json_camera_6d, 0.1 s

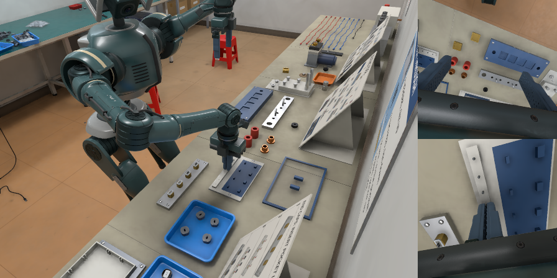R 64 93 1030, 3 79 61, 86 29 -42, 2. L 53 -337 1113, 3 80 60, 39 -56 73, 110. Base. Camera 725, -3 -80 -60
{"right": {"position": [0.064, 0.093, 1.030], "rotation": [0.508, -0.534, 0.676, 0.861, 0.290, -0.418], "gripper": 0.002}, "left": {"position": [0.053, -0.337, 1.113], "rotation": [-0.919, -0.213, 0.333, 0.394, -0.563, 0.727], "gripper": 0.110}, "base": [0.000, 0.000, 0.000]}

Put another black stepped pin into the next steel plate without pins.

{"right": {"position": [0.060, 0.085, 1.021], "rotation": [0.509, -0.534, 0.676, 0.861, 0.290, -0.419], "gripper": 0.005}, "left": {"position": [0.053, -0.337, 1.113], "rotation": [-0.919, -0.213, 0.333, 0.394, -0.563, 0.727], "gripper": 0.110}, "base": [0.000, 0.000, 0.000]}
